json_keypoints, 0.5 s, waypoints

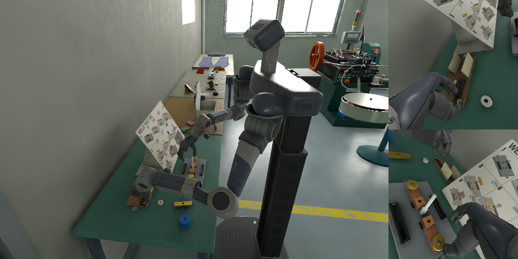R 391 -143 47, 0 -1 -100, 90 43 -1, 56, tips 13 5 124, 24 76 126, 7 76 126, -10 40 66, -21 39 60. L 564 191 50, 0 0 -100, -64 77 0, 25, tips 15 -27 124, 24 -67 125, 6 -67 125, -10 -40 66, -21 -39 59. Base. Camera 279 915 805, 6 -88 -47, -100 -6 -2
{"right": {"points": [391.2, -141.7, 166.6, 356.4, -159.5, 47.0, 425.0, -126.6, 46.3], "thumb": [12.8, 5.3, 124.0], "index": [24.0, 76.2, 125.8], "middle": [6.6, 76.4, 125.5], "ring": [-9.6, 40.5, 65.7], "little": [-21.1, 38.7, 59.6]}, "left": {"points": [563.1, 190.7, 170.2, 549.2, 208.2, 50.2, 578.0, 173.7, 50.2], "thumb": [15.1, -26.9, 124.3], "index": [23.6, -66.8, 125.4], "middle": [6.5, -67.0, 125.0], "ring": [-10.0, -39.9, 66.0], "little": [-21.0, -39.1, 59.4]}, "base": [0.0, 0.0, 0.000]}

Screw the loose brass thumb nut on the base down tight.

{"right": {"points": [352.4, -145.2, 163.8, 323.9, -158.1, 43.8, 380.5, -131.6, 43.8], "thumb": [33.1, 21.2, 122.9], "index": [24.0, 78.2, 125.8], "middle": [6.6, 78.4, 125.5], "little": [-20.9, 38.6, 59.6]}, "left": {"points": [563.7, 190.6, 170.2, 549.9, 207.8, 50.1, 578.4, 173.6, 50.2], "thumb": [15.6, -26.9, 124.3], "index": [23.3, -66.9, 125.4], "middle": [6.1, -66.6, 125.1], "ring": [-10.0, -40.1, 65.5], "little": [-21.1, -39.2, 58.7]}, "base": [0.4, 0.1, 0.000]}
